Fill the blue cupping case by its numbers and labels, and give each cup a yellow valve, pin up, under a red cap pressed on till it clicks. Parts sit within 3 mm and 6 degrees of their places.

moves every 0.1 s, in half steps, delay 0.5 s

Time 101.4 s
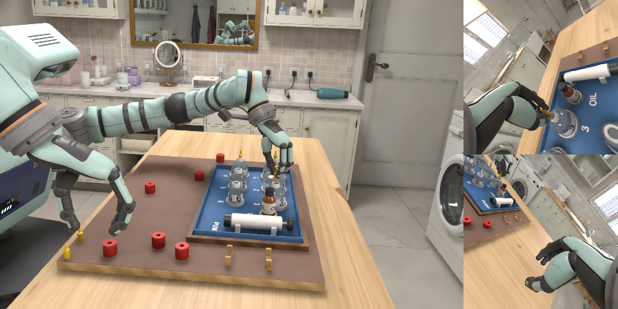C519 R460560351500600500600500507035t513516604i518563605m503563605e376548324 L527580447505600496429506570000t512467604i518450605m503459604e465563519

hold
L498498502t501497499i500503499
Lt499500500i500500501
Lt500501500i500499500m500499500
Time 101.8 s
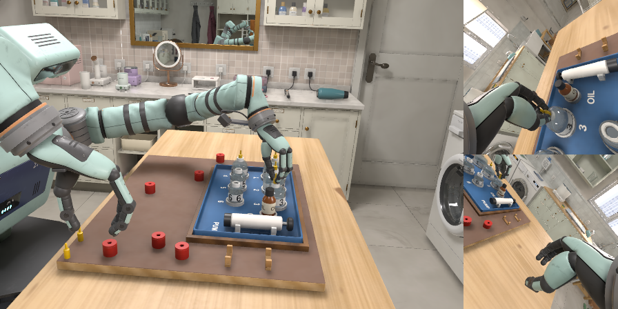C519 R460560351500600500600500507035t513516604i518563605m503563605e376548324 L527582447504600496429506571000t512468604i518451605m503459604e465563520

Lt500502500i500499500m500498500
L498494502t501502500i500498499m500497500
L498490502t500503500i500497500m500496500
L496478502t500506500i500494500m500488501
L492468501m500489501
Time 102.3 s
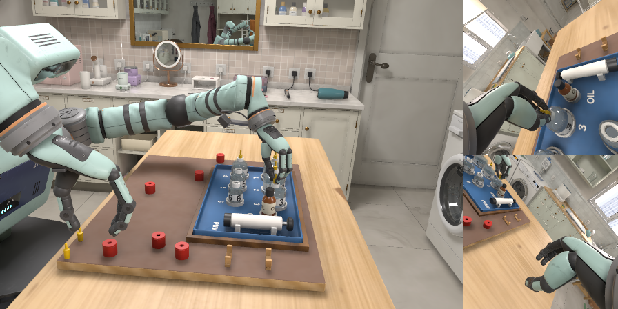C519 R460560351500600500600500507035t513516604i518563605m503563605e376548324 L527583447504600496429506571002t512469604i518449606m503459604e465564520

L473466492500502500500i500498500m500491501
L448468481500504500500t501502501m500496501
L423480471500506502500
L406492465502508502500t501501500e495484511
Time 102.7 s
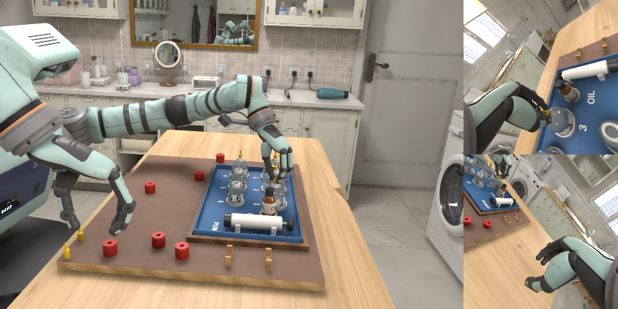C519 R460560351500600500600500507035t513516604i518563605m503563605e376548324 L527581447504600496429506571007t512471604i518447605m503456604e465563519

L400502461502510502500e495486509
L400506461500510502500
L400508459500510502500
L400510461500510504500
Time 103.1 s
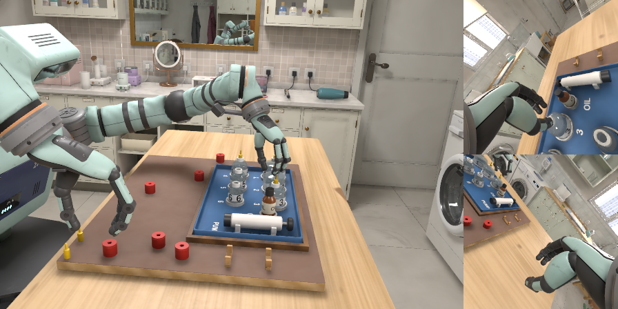C519 R460560351500600500600500507035t513516604i518563605m503563605e376548324 L519575444504600496431506572019t512476604i518444605m503445605e464559521

L400508461500508504500
L400508459502508502500
L400508459502510502500
L400508461500510504500
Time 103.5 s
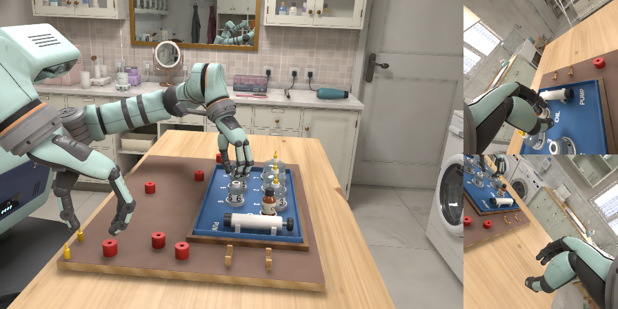C519 R460560351500600500600500507035t513516604i518563605m503563605e376548324 L501576436504600497435505576020t513477604i518444605m503445605e463556523

L400508461500508502500
L400510461502508502500
L402510461502510502500
L402512461500510502500
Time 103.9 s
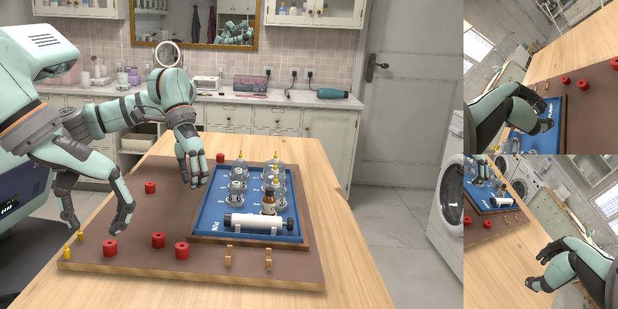C519 R460560351500600500600500507035t513516604i518563605m503563605e376548324 L479578427503600498440503580020t513477604i518444605m503445605e463553519

L406520465500508502500
L415526468500508502500
L440528478500508502500
L467526489
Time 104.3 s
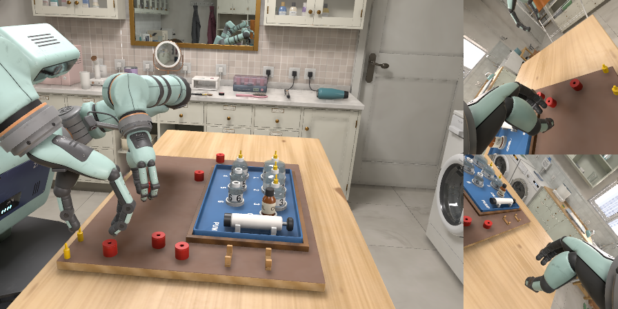C519 R460560351500600500600500507035t513516604i518563605m503563605e376548324 L457581418502600499445502584020t513477604i518444605m503445605e462548510

L486516499
hold
hold
hold
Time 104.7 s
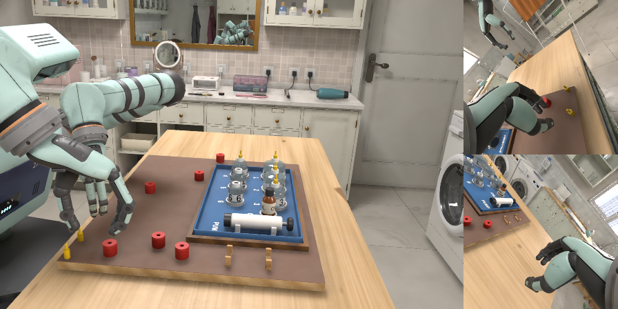C519 R460560351500600500600500507035t513516604i518563605m503563605e376548324 L435587408501600500452500588020t513477604i518444605m503445605e459544494

L498516502t500498500i500502500m500503500
L498532502t500496500i500504500m500505500
L498528502m500505500
L498516502t500497500i500504500m500505500
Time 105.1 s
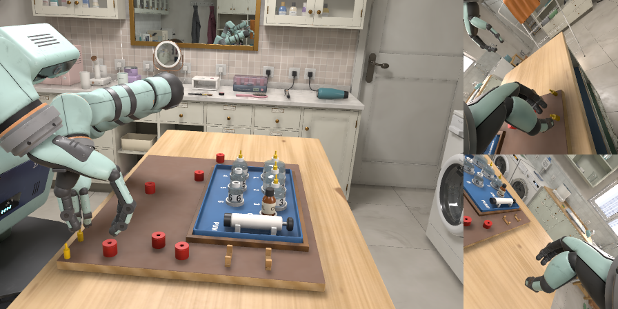C519 R461560351500600500600500507035t513516604i518563605m503563605e376548324 L433590408500600500453500588020t513477604i518444605m503445605e459545493

L498506502t500497500i500504500m500505500
L498500502t500497500i500504500m500505500
Lt500497500i500504500m500505500
Lt500497500i500505500m500505500
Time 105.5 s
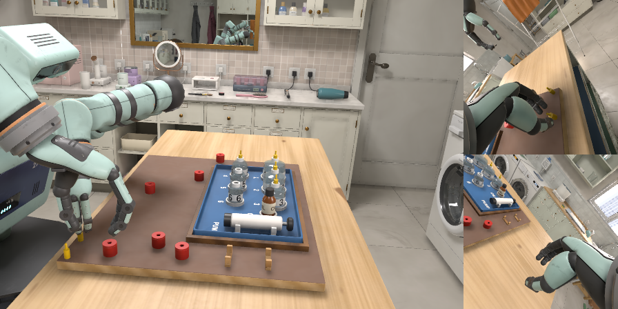C519 R460560351500600500600500507035t513516604i518563605m503563605e376548324 L433595407500600500453500588015t513474604i518446605m503448605e460548492

Lt499500500i500501500m500501500
L498494502t500496499i499503499m500500499
L500484504t501494498i499503498m500500499
L507470511500498500500t501492498i499505498m500502499
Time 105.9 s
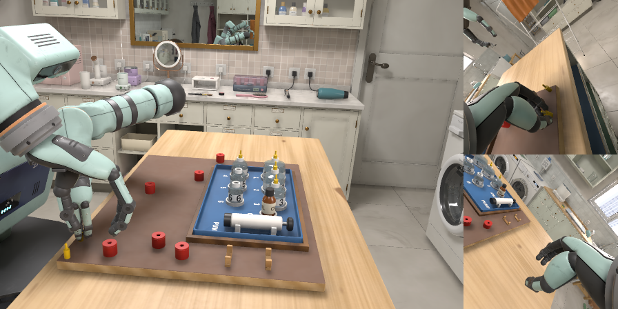C519 R460560351500600500600500507035t513516604i518563605m503563605e376548324 L433597407500600500453500588007t513472604i518450605m503453605e460548492

L531462529498494500500
L555460549498490498500i500506498
L570466562500488498500
L577474567500488498500i500507498e508516582
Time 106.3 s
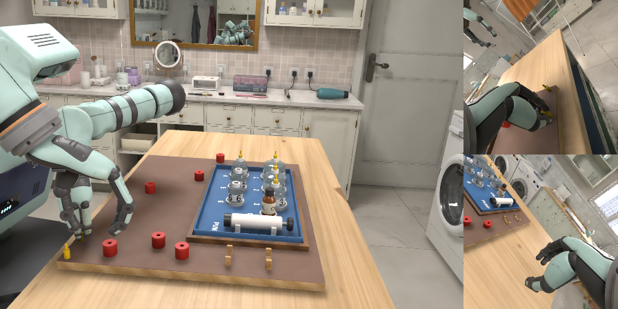C519 R460560351500600500600500507035t513516604i518563605m503563605e376548324 L433596407500600500453500588004t512471604i518452606m503456605e460548492

L579478567498488498500t502493498m500501500
L579482567500488498500t502492497i499507497m500502499
L579482569500488498500i499508497
L579482569500488498500
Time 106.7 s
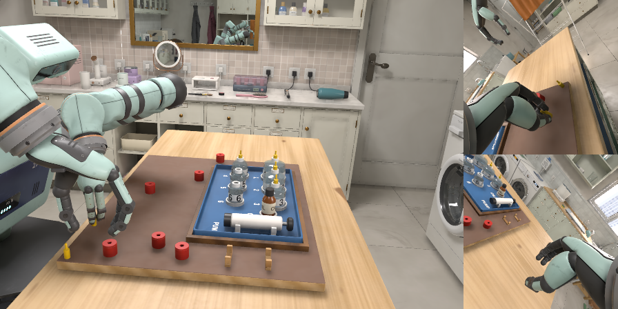C519 R460560351500600500600500507035t513516604i518563605m503563605e376548324 L442589415501600499448501585002t512469604i518452605m503458604e461545506

L579482569500486498500
L581484569498486498500
L581484569498488498500
L579482567500488498500
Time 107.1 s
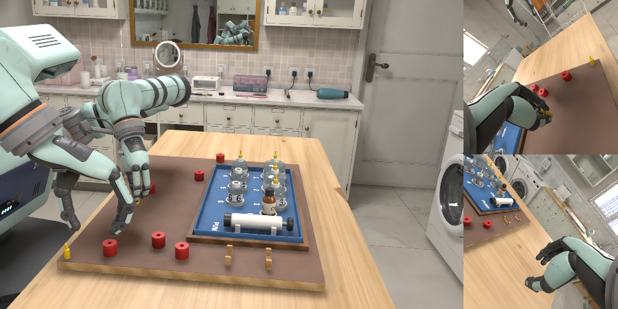C519 R461560351500600500600500507035t513516604i518563605m503563605e376548324 L460585429501600498440502580001t512469604i518452605m503459604e460550524

L579482567500488498500
L579484567500488498500
L577486567500486498500
L572490562500488498500
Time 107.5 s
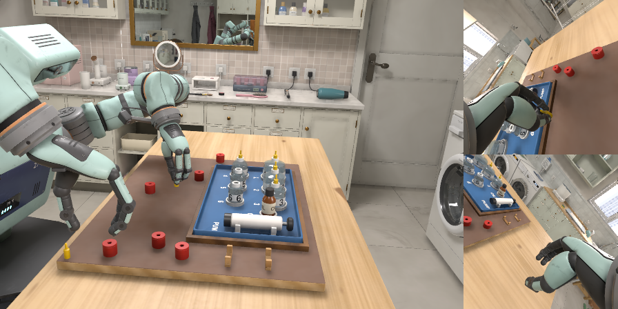C519 R460560351500600500600500507035t513516604i518563605m503563605e376548324 L478582444502600497433504574000t512468604i518452605m503459604e457553538

L555496547500492498500
L533502531500494498500
L513500515
L502496504500498498500
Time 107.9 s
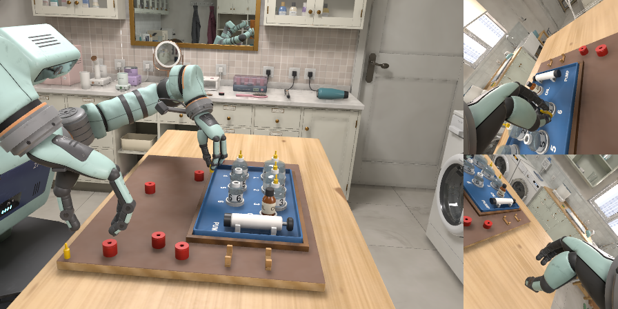C519 R460560352500600500600500507035t513516604i518563605m503563605e376548324 L496578459503600497427505568000t512468604i518452605m503459604e454556545

hold
Lt503492498i499509497m500500501
hold
hold
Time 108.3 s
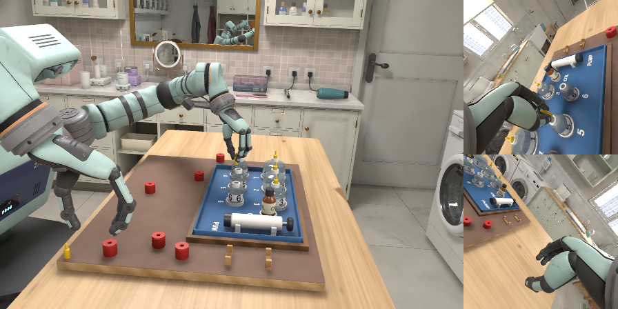C519 R461560352500600500600500507035t513516604i518563605m503563605e376548324 L507578468504600496423505563000t512468604i518452605m503459604e453557547

L498506502
L498514502m500501499
L498514502
L498510502
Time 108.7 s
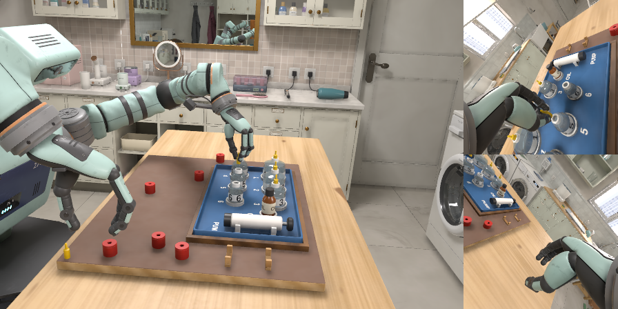C519 R460560352500600500600500507035t513516604i518563605m503563605e376548324 L507578468505600496422506563000t513469604i518452605m503459604e453557547

L498510502
L498510500
hold
L498500502
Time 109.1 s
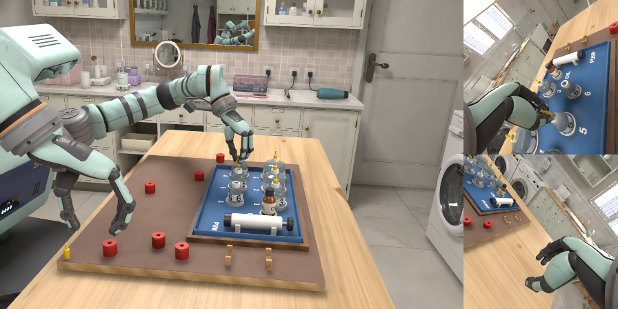C519 R460560352500600500600500507035t513516604i518563605m503563605e376548324 L507581468505600496422506563000t513469604i518452606m503460604e453558548

hold
hold
R493502511500496500500t500503500i500498500m501497500 Lt502494498i499506498
R484508522500488500500t500505500i500496500m501495500 L498498500t501498499i500502499
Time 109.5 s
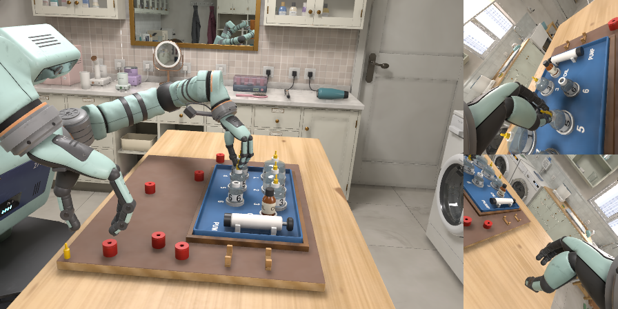C519 R460560352500600500600500507035t513516604i518563605m503563605e376548324 L507583468505600496422506563000t513469604i518452606m503460604e453559548

R475516534500478500500t500505500i500496500m500495500 Lt500501500i500499500m500499500
R468522543500470500500t500504500i500496500m500495500 Lt500501500i500499500m500498500
R463524552500466500500t500501500i500498500m500499500 L496494502t500502500i500498500m500497500
R461526554502464500500t500504499i500497499m500498499 L496490502t500503500i500498500m500497500
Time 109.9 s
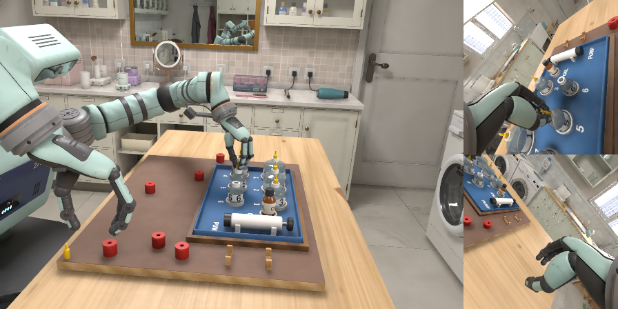C519 R460560352500600500600500508035t513516604i518563605m503563605e376548323 L507583468505600496422506563000t513469604i518452606m503460604e453560548

R461528554502464500500t500501500i500499500m500498500 L498478500t500506500i500495500m500492501
R461526554500464502500t500504500i500498500m500498500 L496466504t500505500m500489501
R463526554500464502500t501510498i500494499m500497499 L488456527500496500500t500502500
R463528556502464500500t500501500i500499500m500499500 L481450554500492502500i500499500m500494501
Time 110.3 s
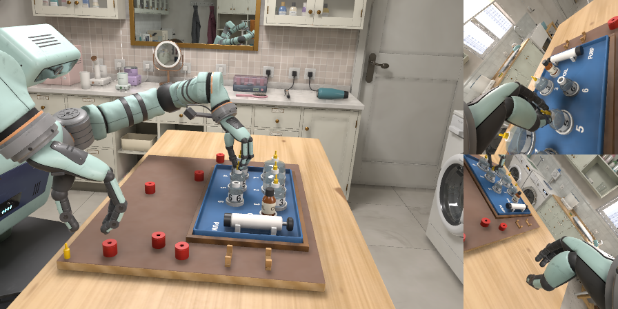C519 R455564360500600499597500526025t513521604i518558605m503557605e371550323 L507584468505600496422506563003t512470604i518450606m503459604e453560548

R461528556502464500500t500498500m500501500 L471454577500490502500
R461528554500464502500t499495501i500502501 L464460592502490502500
R463532552500464502500 L463466598502490504500
R464534550502464500500 L463470598502490504500
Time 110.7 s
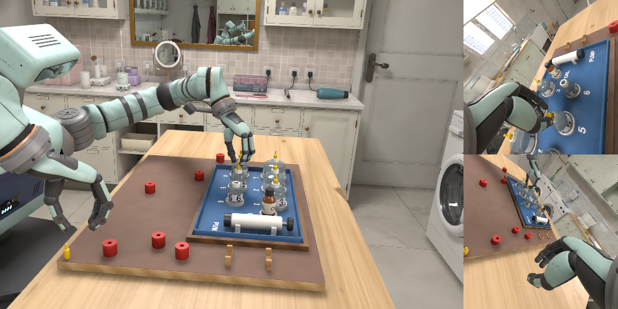C519 R447571371500600499586500551020t513524604i518556605m504555605e368551322 L507579469505600497422506562015t512475604i518446606m503450604e452557549

R468538545502464500500 L463474598502490502500
R472540539500466502500 L463474600502490502500
R480534526500474500500 L463474600502490504500
R489524513500484500500 L463474600502490504500
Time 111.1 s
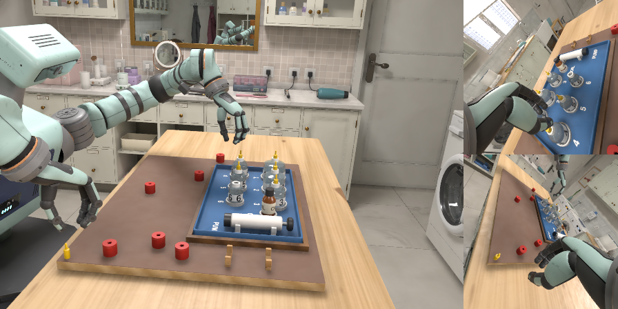C519 R439578383500600499569500572019t513524604i518556605m503556605e368552322 L500569487504600497418505556017t512475604i518445606m503446605e440553561

R494510505 L463476598502490504500
R496500500500498500500 L464480592502490504500
R498498500 L473488571502492502500
L482496546502494502500
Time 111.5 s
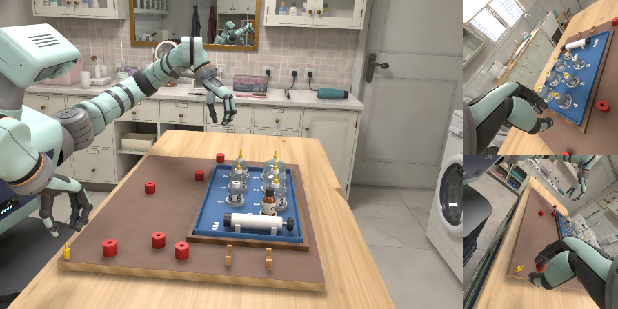C519 R433586392500600500550500586020t513523604i518555605m503556605e369552322 L493565506503600498414503551017t512475604i518445606m503446605e428552569

L492498521
hold
hold
hold
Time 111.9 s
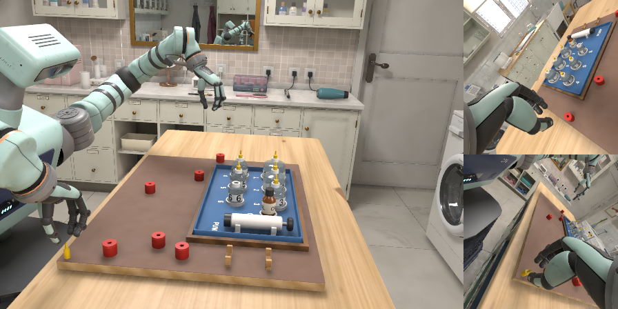C519 R432590394500600500544500590020t513523604i518555605m503556605e370552322 L485560529501600499410501543017t512475604i518445606m503446605e410552577

hold
hold
R498498498
L498496498
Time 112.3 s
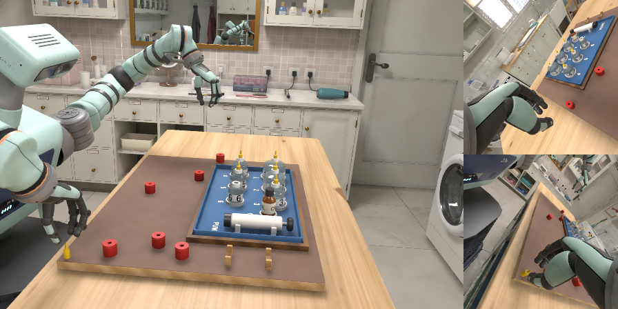C519 R432590394500600500544500590020t513523604i518555605m503556605e371552322 L484560533500600500409500542017t512475604i518445606m503446605e408552577

hold
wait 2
R498516498t500505500i500495500m500496500
R498534498
R498530498i500495500m500495500
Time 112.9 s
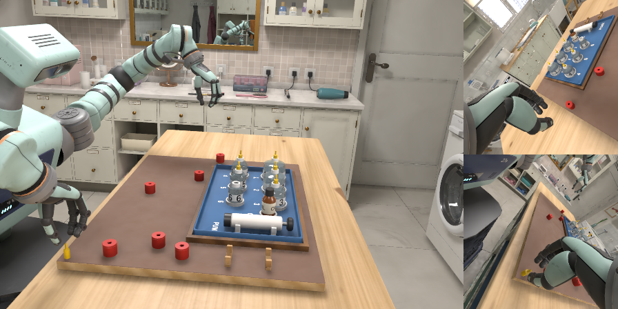C519 R432590393500600500544500590020t513523604i518555605m503556605e370552322 L484560533500600500409500542017t512475604i518445606m503446605e409552577

R498516500t500504500i500495500m500495500
R498506500t500504500i500495500m500495500
Rt500504500i500494500m500495500
Rt500499500i500499500m500495500
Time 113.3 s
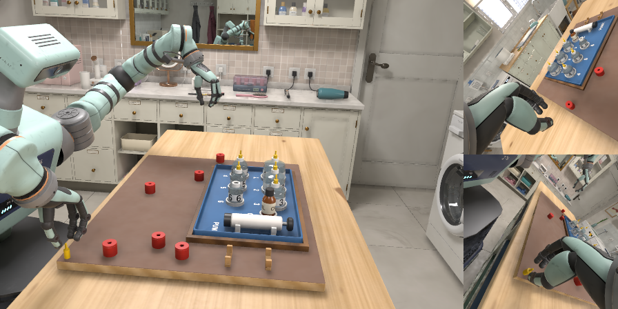C519 R432594393500600500544500590014t513526604i518552605m503553605e370553322 L484560533500600500409500542017t512475604i518445606m503446605e409552577

Rm500495500
Rt500503499i500496499m500500499
R498496500t501508498i500493498m500500499
R500484502t501512497i499491497m500500499
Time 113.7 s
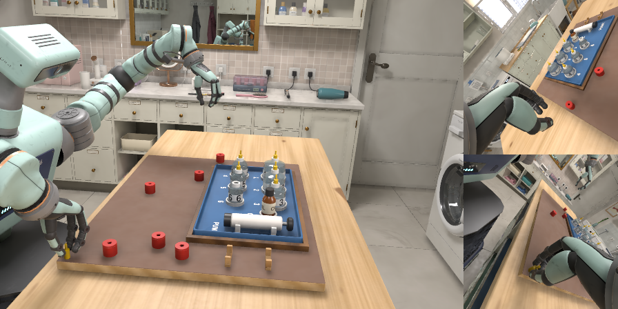C519 R432597393500600500544500590006t513529605i518548606m504548605e370553322 L484560533500600500409500542017t512475604i518445606m503446605e409552577

R507470507500502500500
R528464523502506500500t502510497i499491497
R552462539502510500500 L498498500
R569466552502512498500t503509497
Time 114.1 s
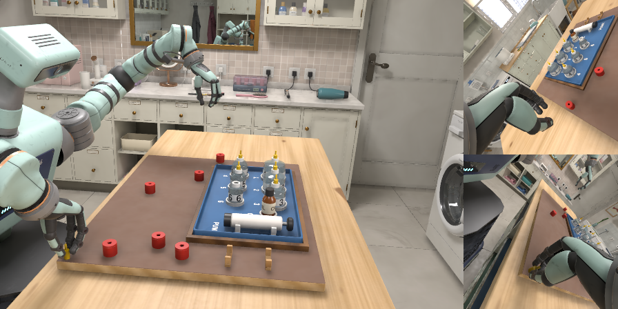C519 R432596393500600500544500590004t512529604i518547606m503545604e370553322 L484560533500600500409500542017t512475604i518445606m503446605e409552577

R576474559502512498500m500499499
R578478561502514498500e598480539
R578482561502514496500
R578482561502512496500
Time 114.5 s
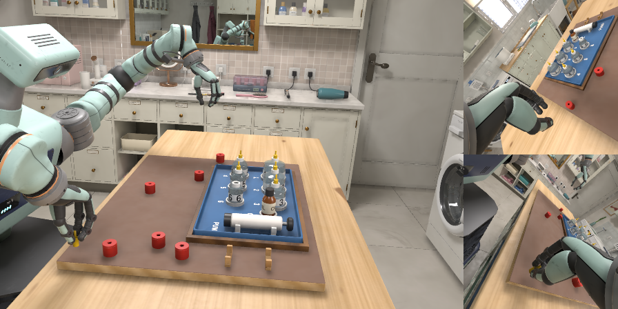C519 R438590398500600500547500588002t511531604i518547606m503545604e380551323 L483560533500600500409500542017t512475604i518445606m503446605e409552577

R580484561502512496500
R580484561504514496500
R580484561504514496500
R580484559502514496500e563488570
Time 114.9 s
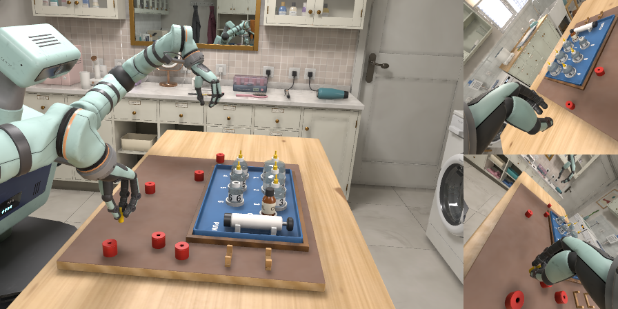C519 R456585411500600501556499583002t512531604i518547606m503544604e402547331 L484560533500600500409500542017t512475604i518445606m503446605e408551577

R578484559502514496500e557488575
R578484561502512496500
R580484559502512496500
R578486557504514498500
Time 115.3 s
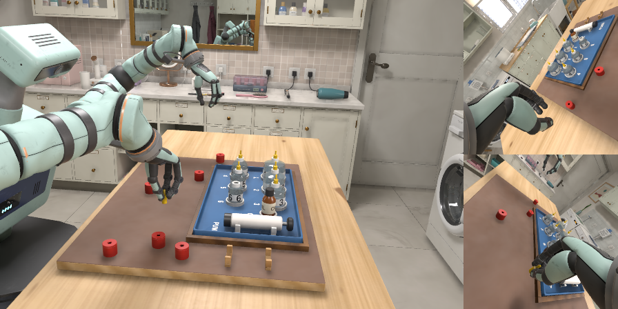C519 R474582425501600502563497577002t512531604i518547606m503544604e418545344 L484560533500600500409500542017t512475604i518445606m503446605e408552577

R571490554504512496500
R554496539502508496500
R532500523500506496500t504509497i499490496m500499500
R515500509
